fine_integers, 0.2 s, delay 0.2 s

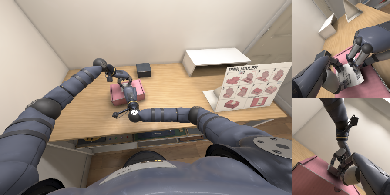R 562 42 897, 77 8 -64, 64 6 77, 0, tips 14 41 123, 23 52 125, 6 52 124, -10 43 56, -22 42 51. L 625 49 887, 0 -1 -100, -27 96 -1, 30, tips 16 -24 123, 23 -69 124, 6 -69 124, -10 -40 62, -21 -39 56. Base. Head -10 55. Camera 121 -12 1412, 57 -10 -81, -18 -98 0
56177,4240,89717,16240,17960,8452,0,1389,4052,12344,2286,5232,12456,574,5187,12446,-994,4252,5580,-2176,4161,5067,62522,4906,88662,-4254,31106,-124,3039,1560,-2378,12320,2333,-6907,12436,598,-6927,12386,-1005,-4046,6249,-2088,-3909,5610,0,0,0,-1761,9514

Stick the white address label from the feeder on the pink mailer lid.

56165,4242,89782,16221,17958,8463,1117,1403,3080,12378,2246,6279,12545,566,6213,12530,-994,4152,5780,-2124,4119,5150,62442,4848,88151,-4235,31125,-254,4315,1515,-1646,12457,2430,-7533,12518,603,-7533,12551,-1009,-4050,6528,-2083,-3807,5863,0,-1,1,-1758,9514
